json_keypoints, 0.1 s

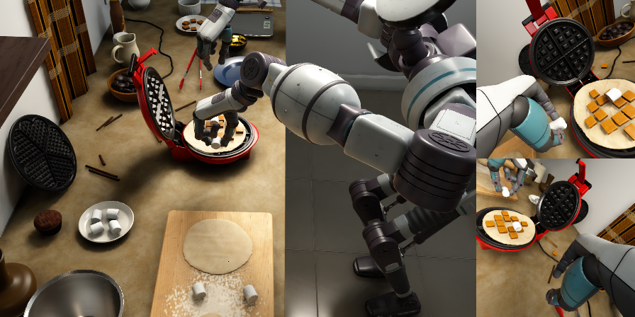R 680 -169 139, 0 0 -100, 82 57 0, 13, tips 21 34 154, 23 81 155, 8 54 93. L 699 189 130, 1 0 -100, -99 13 -1, 9, tips 22 -36 153, 24 -77 154, 9 -55 91. Camera 727 1212 999, -6 -74 -67, -100 9 0
{"right": {"points": [679.4, -168.3, 258.5, 666.3, -178.0, 138.5, 693.4, -159.5, 138.5], "thumb": [20.9, 34.5, 153.6], "index": [23.1, 81.4, 155.3], "middle": [8.5, 54.0, 92.6]}, "left": {"points": [698.0, 189.0, 249.7, 684.3, 190.6, 129.6, 713.0, 186.8, 129.8], "thumb": [21.5, -36.4, 153.2], "index": [23.6, -76.7, 154.4], "middle": [8.9, -54.8, 91.0]}}

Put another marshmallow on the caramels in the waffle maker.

{"right": {"points": [679.7, -168.3, 258.6, 666.6, -177.9, 138.5, 693.7, -159.3, 138.6], "thumb": [21.1, 34.5, 153.6], "index": [22.6, 81.6, 155.3], "middle": [8.4, 54.2, 92.3]}, "left": {"points": [697.4, 133.7, 253.0, 683.9, 134.7, 132.9, 712.0, 132.7, 133.0], "thumb": [21.8, -36.5, 153.1], "index": [23.5, -76.2, 154.2], "middle": [8.9, -54.7, 91.2]}}
